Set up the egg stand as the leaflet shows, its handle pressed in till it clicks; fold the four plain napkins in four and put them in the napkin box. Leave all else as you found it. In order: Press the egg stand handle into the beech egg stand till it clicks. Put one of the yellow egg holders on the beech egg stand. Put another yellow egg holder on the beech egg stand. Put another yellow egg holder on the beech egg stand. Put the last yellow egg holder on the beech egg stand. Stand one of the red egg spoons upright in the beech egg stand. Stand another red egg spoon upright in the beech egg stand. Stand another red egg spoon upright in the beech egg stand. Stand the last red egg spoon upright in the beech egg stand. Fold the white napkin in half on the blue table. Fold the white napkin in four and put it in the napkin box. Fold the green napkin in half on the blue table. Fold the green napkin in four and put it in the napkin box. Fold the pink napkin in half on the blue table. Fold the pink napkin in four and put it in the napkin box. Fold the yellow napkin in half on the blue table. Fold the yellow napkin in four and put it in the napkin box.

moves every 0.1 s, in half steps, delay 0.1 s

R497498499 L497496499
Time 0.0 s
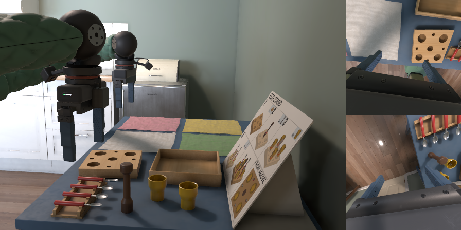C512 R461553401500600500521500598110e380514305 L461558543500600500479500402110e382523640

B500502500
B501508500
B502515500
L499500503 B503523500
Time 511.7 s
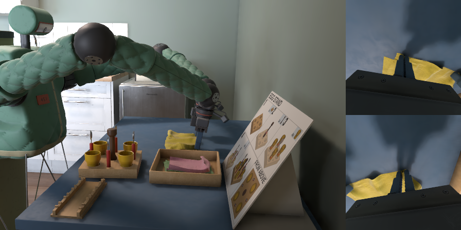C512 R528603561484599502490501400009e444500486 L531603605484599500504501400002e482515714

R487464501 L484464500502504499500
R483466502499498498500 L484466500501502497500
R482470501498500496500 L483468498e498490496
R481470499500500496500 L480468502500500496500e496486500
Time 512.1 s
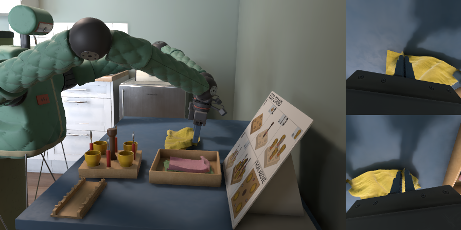C512 R525596562485599502494501400009e441496484 L528596605486599501502502400002e481511715

R478470498500500496500 L479470500500500496500
R478468498500500496500 L479470500500500496500
R479470500500500496500 L478470501500500496500
R478474501500500496500 L477472504500500496500
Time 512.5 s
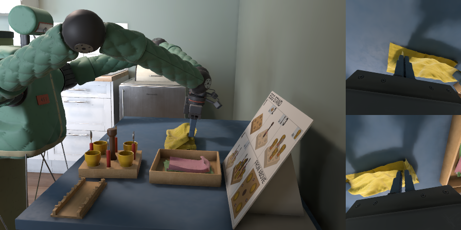C512 R521590562489599501493501400009e437492481 L524590605489599501502501400002e478508718

R475474500500500496500 L476474502
R473474501 L476474502500500496500
R473476501501500497500e492488498 L473474501
R473476501500500496500e492488498 L471476502499500498500
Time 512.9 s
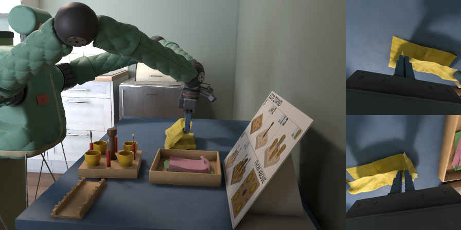C512 R516585562491600501493501400009e433487479 L519585606492600501502501400002e476505721

R470476500e491492496 L471478502499500498500
R473480501499500498500 L473480501500500496500e496494502
R477482499 L475482500e498490496
R484486500 L484486500
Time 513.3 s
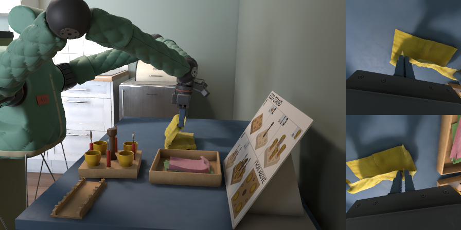C512 R511581563494600501493500400009e429483478 L514581607494600500502500400002e474502724

R488492500501500497500 L490492499
L495496498
R497498499500500500500
R497498499
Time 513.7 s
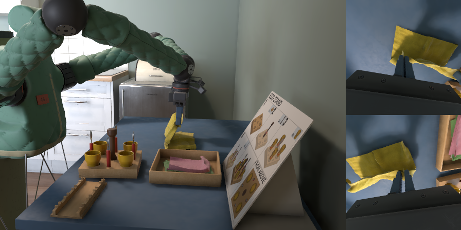C512 R509580563495600501493501400009e428482477 L512580607494600500502500400002e473501724

hold
hold
R501498497 L499498498
R504500498 L504500498
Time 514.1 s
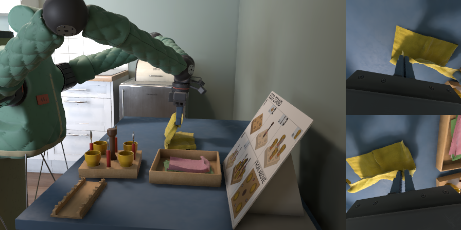C512 R509580563494600501493501400009e428482477 L512580607494600500502500400002e473501724

R511504499 L511504499
R515506499 L515506499
R520510498 L520510498
R521512497 L521514497500498500500
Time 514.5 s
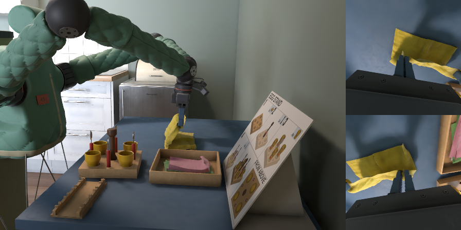C512 R513582563494600501493501400009e430484478 L516582607494600500502501400002e475503723

R520514498498500501500 L520516498
R518516499 L520516498
R517518498501500502500 L518516499500500500500
R517520498 L515518499501500502500
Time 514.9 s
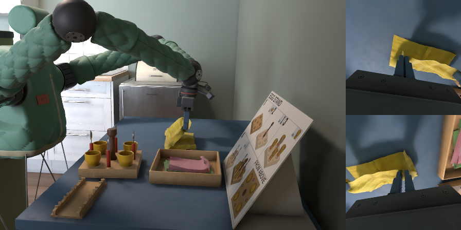C512 R517586562493600501493500400009e434487480 L520586607493600500502500400002e476505721

R515520499501500502500 L515520499
R512520498499500503500 L515522499501500502500e515518478
R512524498 L513522499499500503500e515518478
R511524499501500502500 L511522499499500503500
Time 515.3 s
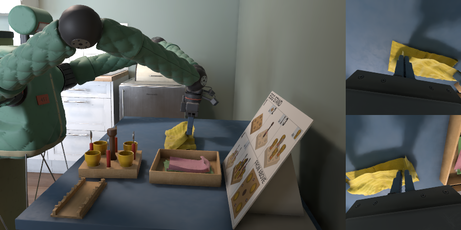C512 R521591562491600501493500400009e437491482 L524591607491600501502501400002e478508719

R508522498501500502500 L508522498501500502500
R506524499501500502500 L505524497501500502500
R506524499 L504524498
R504524498501500502500 L504524500501500502500
